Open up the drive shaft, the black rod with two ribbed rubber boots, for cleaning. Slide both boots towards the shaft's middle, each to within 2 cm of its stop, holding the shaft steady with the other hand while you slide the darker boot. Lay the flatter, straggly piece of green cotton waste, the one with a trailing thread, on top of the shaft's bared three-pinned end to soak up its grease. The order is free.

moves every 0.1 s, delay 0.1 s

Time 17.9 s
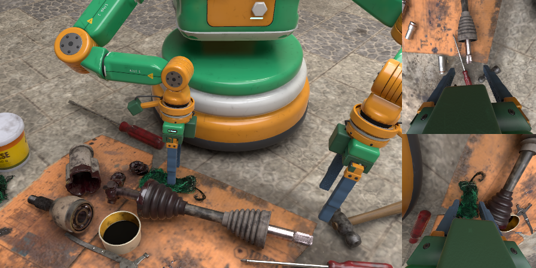C541 R483658391491599486490485402048e441593417 L551630354475596491528516595070e593572403

R500510499499499499478
R500504499
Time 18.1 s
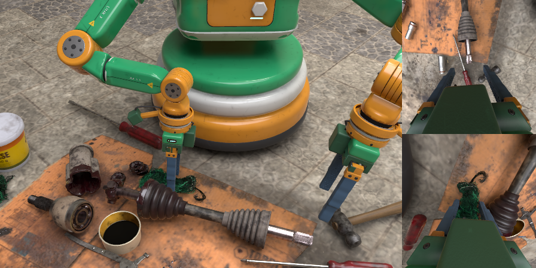C541 R483661391491599485491485402045e441593418 L551630354475596491528516595070e593572403

R500502500
hold
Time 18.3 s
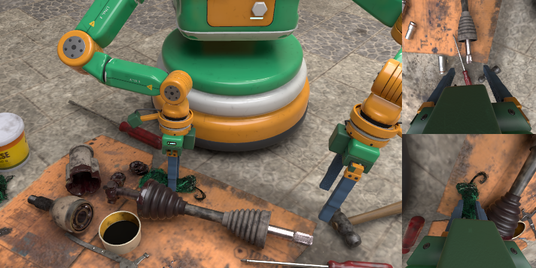C541 R483661391492599485491484402027e441593418 L551630354475596491528516595070e593572403

hold
R500495501
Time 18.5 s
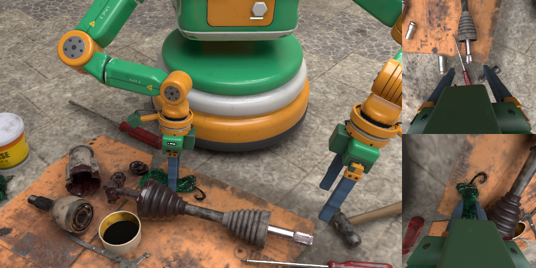C541 R483661391492599485491484402027e441593418 L551630354475596491528516595070e593572403

R501487502
R502476503
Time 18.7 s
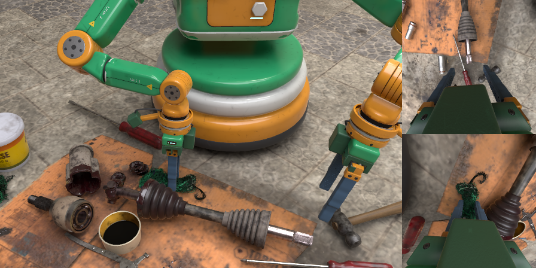C541 R483660391492599485491484402027e440593418 L551630354475596491528516595070e593572403

R501467504500501501500
R499466501500503501500
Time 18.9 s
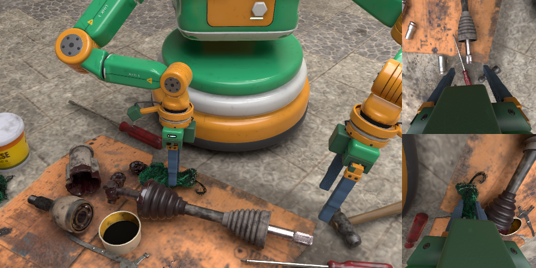C541 R484653392492598485491484402027e440591417 L551630354475596491528516595070e593572403

R495469495500505500500
R489476487501509500500
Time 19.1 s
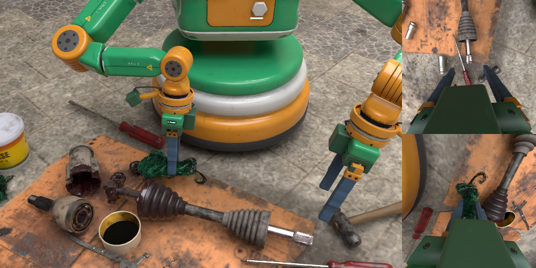C541 R483646392492598484488484402027e439588415 L551630354475596491528516595070e593572403

R485483482501512501500
R487489484500511501500
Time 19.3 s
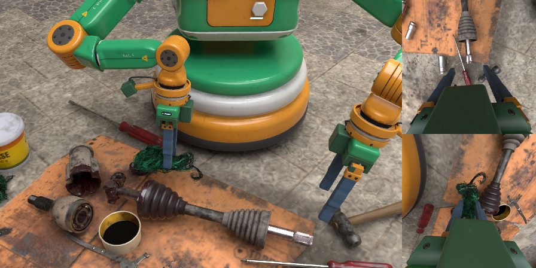C541 R480640387490599487478485404027e438586414 L551630354475596491528516595070e593572403

R491493489499507500500
R495497495499503500500
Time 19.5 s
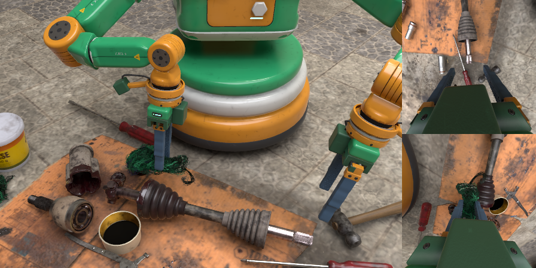C541 R478639385490599487473485405027e437585414 L551630354475596491528516595070e593572403

hold
R500500500
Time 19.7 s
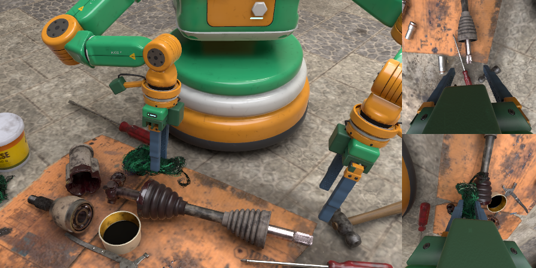C541 R477638385490599487472484405027e437584414 L551630354475596491528516595070e593572403

hold
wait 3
R501500499
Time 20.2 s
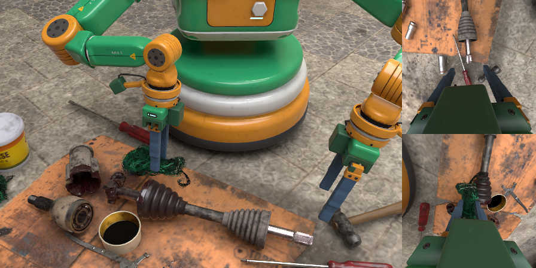C541 R477638385490599486472484405027e437585414 L551630354475596491528516595070e593572403

hold
hold
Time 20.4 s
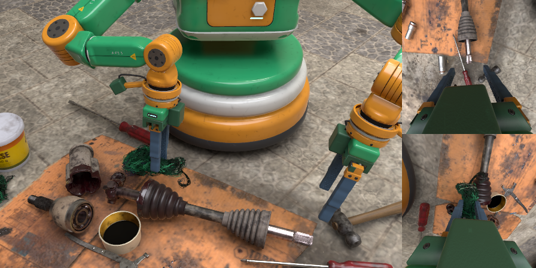C541 R477638384489599487472484405027e438585414 L551630354475596491528516595070e593572403

hold
R495500499502500500500
R490501497503501499500
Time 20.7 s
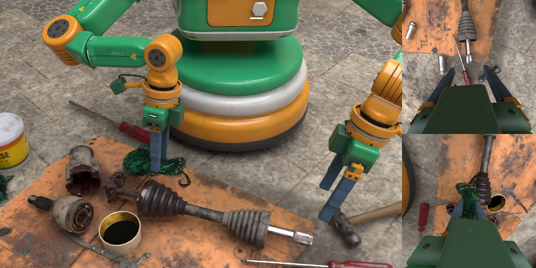C541 R477638384489599487472485405027e437584414 L551630354475596491528516595070e593572403

R483502494505500498500
R476502491508500498500
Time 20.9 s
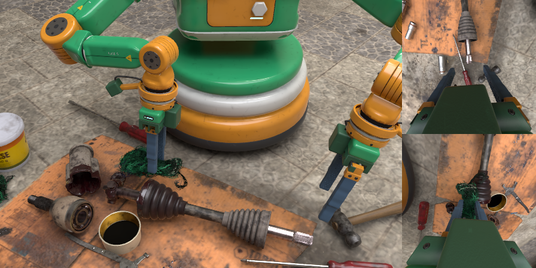C541 R473639383491599492471490405027e435583416 L551630354475596491528516595070e593572403

R472502489510500498500
R471502489510500498500
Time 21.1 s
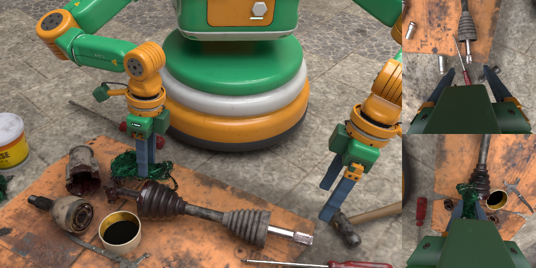C541 R467640380494600500471498404027e434581416 L551630354475596491528516595070e593572403

R474504491508500498500
R480506493505500499500
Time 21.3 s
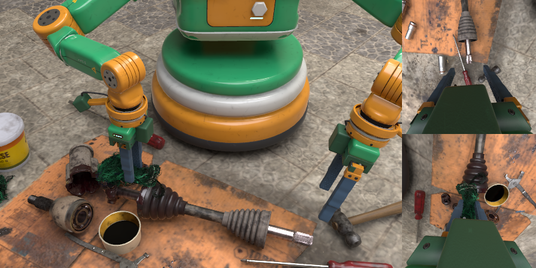C541 R462640379495600506471504404027e434580416 L551630354475596491528516595070e593572403

R488507495503500500500
R495508498
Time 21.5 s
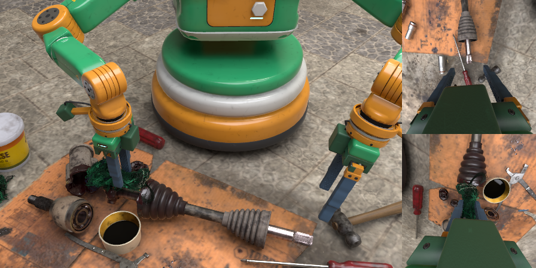C541 R458642378497599510471508405027e434581415 L551630354475596491528516595070e593572403

R499506499
R500504500
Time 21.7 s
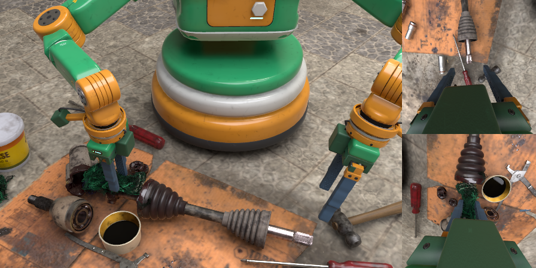C541 R458643377497599511471509405027e434581415 L551630354475596491528516595070e593572403

R500502500
hold
